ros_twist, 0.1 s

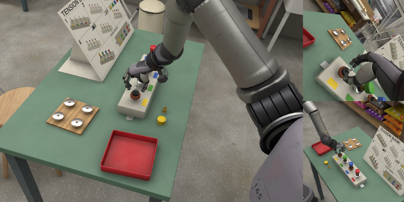R 327 -488 99, 0 0 -100, 94 -34 0, 35, tips 13 16 104, 20 63 106, 5 64 106, -8 34 55. Base. Camera 399 200 724, -13 -70 -70, -99 9 10

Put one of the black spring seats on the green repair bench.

twist: {linear: {x: 0.001, y: 0.010, z: -0.010}, angular: {x: 0.00, y: 0.00, z: 0.00}}
gripper: {position: 0.036}
thumb: {thumb_x: 0.000, thumb_y: 0.000, thumb_z: 0.000}
index: {index_x: 0.000, index_y: 0.000, index_z: 0.000}
middle: {middle_x: 0.000, middle_y: 0.000, middle_z: 0.000}
ring: {ring_x: 0.000, ring_y: 0.000, ring_z: 0.000}
cmd_vel: {linear: {x: 0.000, y: 0.000}, angular: {z: 0.00}}
